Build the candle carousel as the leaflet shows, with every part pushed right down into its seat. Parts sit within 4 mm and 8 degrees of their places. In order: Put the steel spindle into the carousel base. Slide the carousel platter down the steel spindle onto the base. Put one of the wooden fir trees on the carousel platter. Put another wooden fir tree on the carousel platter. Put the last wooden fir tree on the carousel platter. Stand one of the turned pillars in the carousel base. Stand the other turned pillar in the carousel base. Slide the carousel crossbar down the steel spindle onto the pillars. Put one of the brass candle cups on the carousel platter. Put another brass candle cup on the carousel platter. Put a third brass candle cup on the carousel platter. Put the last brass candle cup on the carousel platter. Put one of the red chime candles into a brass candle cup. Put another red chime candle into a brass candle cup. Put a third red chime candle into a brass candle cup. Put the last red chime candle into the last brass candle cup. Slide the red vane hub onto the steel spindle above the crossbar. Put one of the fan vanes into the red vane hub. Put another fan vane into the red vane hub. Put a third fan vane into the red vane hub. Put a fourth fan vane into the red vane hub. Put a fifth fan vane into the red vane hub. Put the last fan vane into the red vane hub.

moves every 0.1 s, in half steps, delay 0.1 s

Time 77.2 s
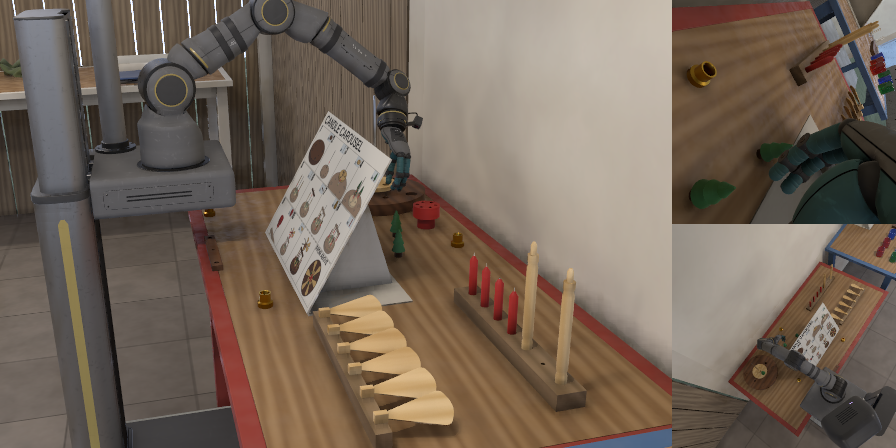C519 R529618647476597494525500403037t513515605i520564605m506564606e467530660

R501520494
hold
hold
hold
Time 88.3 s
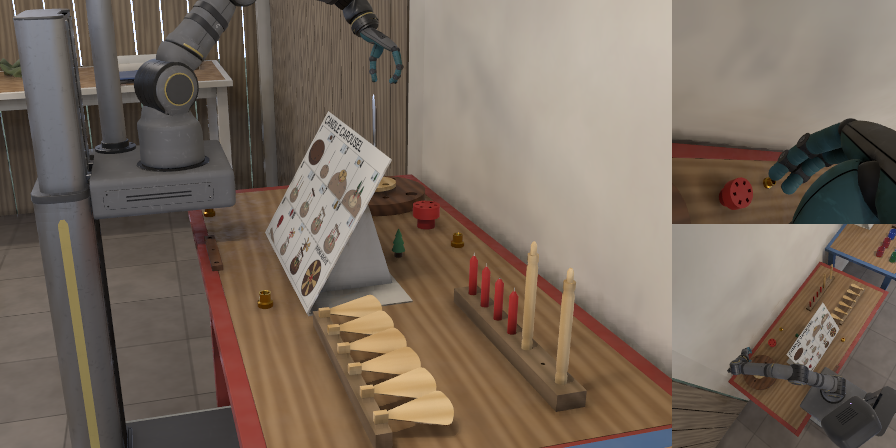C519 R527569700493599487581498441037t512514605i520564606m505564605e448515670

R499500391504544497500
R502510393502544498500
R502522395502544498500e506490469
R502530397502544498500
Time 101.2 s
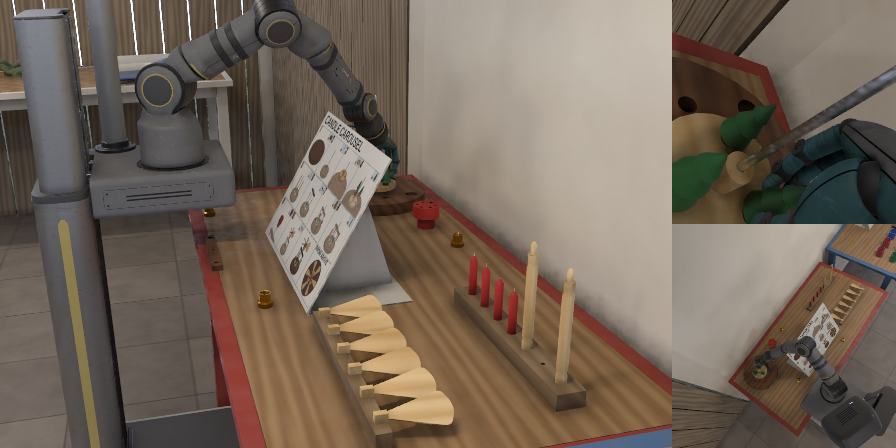C519 R528629702505600501562497578014t513526604i521551605m506553605e471530638

hold
Rt501505499i499498500m500498500
Rt501500500i500499500m500499500
Rt500499500i500501500m500501500
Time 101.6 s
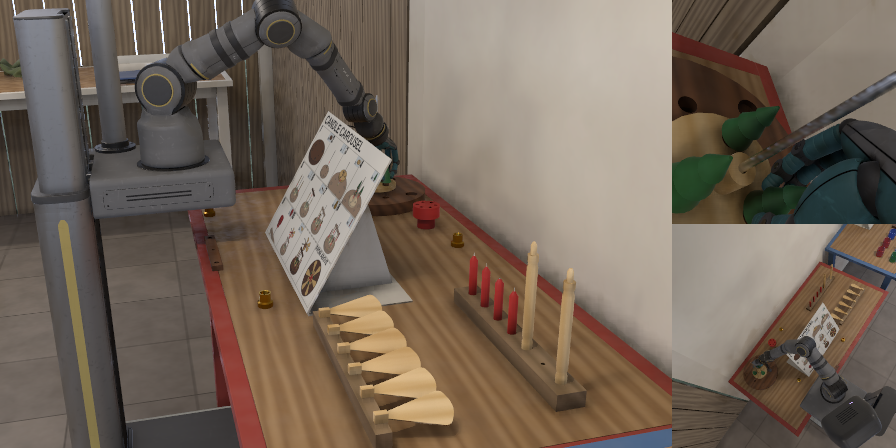C519 R528629702505600501562497578014t513525604i521552605m506553605e471530639

Rt500498500i500502500m500502500
Rt500498500i500503500m500503500
Rt500497500i500503500m500503500
hold
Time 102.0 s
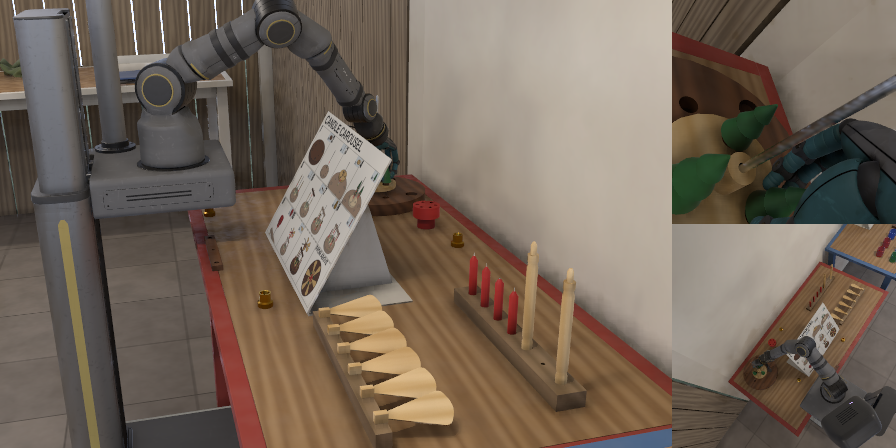C519 R528629702504600501562497578020t513522604i521554605m506556605e471530639

Ri500503500m500502500
hold
Rm500502500
Ri499501500
Ri499501500
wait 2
R500488498t500494500i500506500m499506500
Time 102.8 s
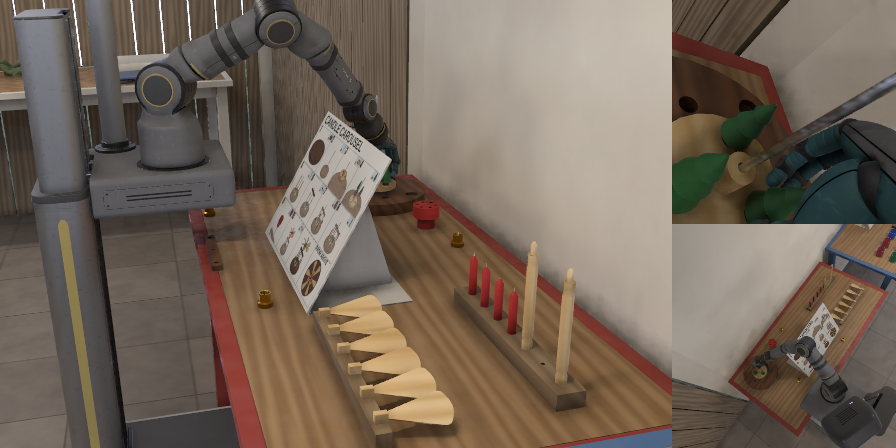C519 R528629702504600501562497578025t513521604i520558605m506559605e471530639

R500474498
R500454498
R500442500t500502500i500497500m500497500
R502436500t500505500i500498500m500498500
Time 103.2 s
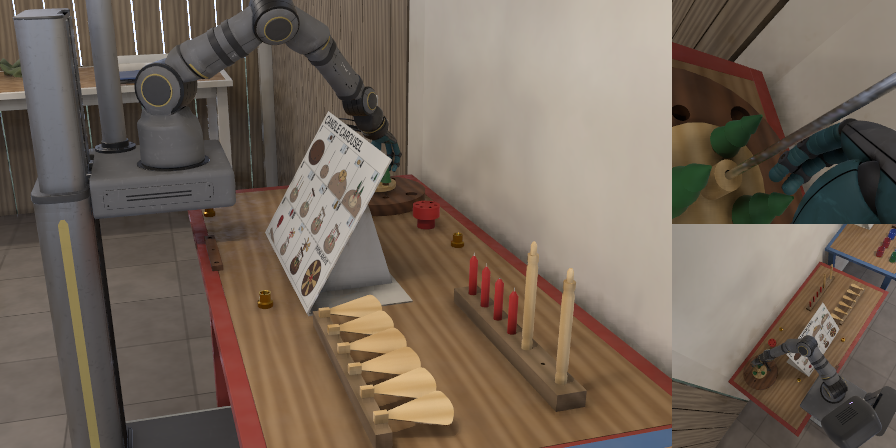C519 R528622702505600501562497578035t512516604i520563605m505564605e469527636

R501440496t501509499i500496499m500497499
R504450481500504500500t500502500i500498500m500497500
R505458465500508500500t500501500m500499500
R510456440500514502500t500498501
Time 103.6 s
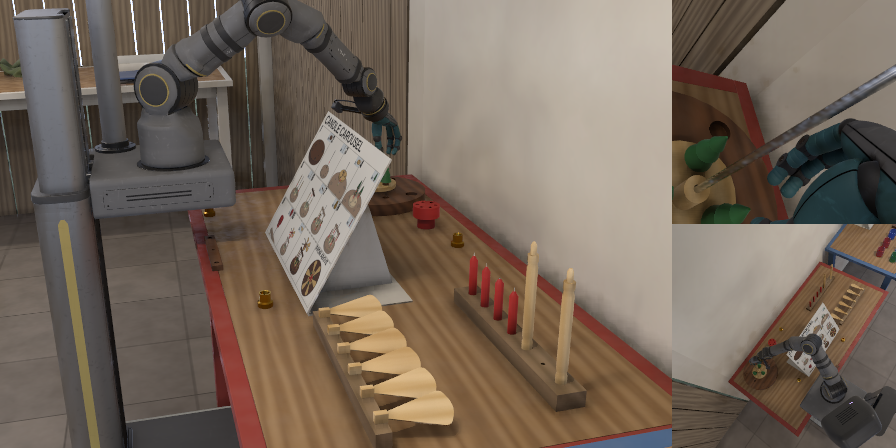C519 R529612699505600500564497577025t513521604i520559605m505560605e465523631

R513448419500520502500t500501500
R517442403500526502500t500506499i500498500m500498500
R516442397500528500500t500499500i500499500m500499500
R517446403500528502500
